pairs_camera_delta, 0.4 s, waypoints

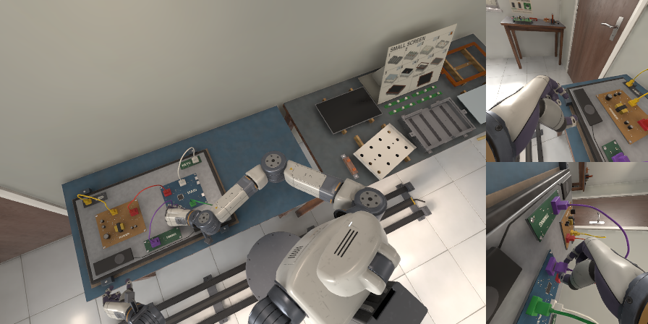R -288 194 1076, -37 -36 86, -91 32 -26, 10, tips 15 30 124, 15 66 126, 7 45 62, -10 43 56, -22 42 51. L -435 435 910, -30 -33 90, 92 -33 19, 26, tips 15 -19 124, 15 -75 125, 6 -44 74, -10 -40 66, -21 -39 60. Base. Camera 1166, 4 -36 -93

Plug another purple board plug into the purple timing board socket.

R: position x=+0 y=+2 z=+5 rotation rx=+0.0 ry=+0.0 rz=+0.0 grip=-10 thumb thumb_x=+1 thumb_y=+14 thumb_z=-4 index index_x=+2 index_y=-14 index_z=-4 middle middle_x=+0 middle_y=-1 middle_z=+1 ring ring_x=+0 ring_y=+0 ring_z=+0 little little_x=+0 little_y=+0 little_z=+0 | L: position x=+0 y=+0 z=+0 grip=-1 thumb thumb_x=+0 thumb_y=+1 thumb_z=+0 index index_x=+0 index_y=+0 index_z=+0 middle middle_x=+0 middle_y=+0 middle_z=+0 ring ring_x=+0 ring_y=+0 ring_z=+0 little little_x=+0 little_y=+0 little_z=+0 | base forward=+0 left=+0 turn_left=+0.0
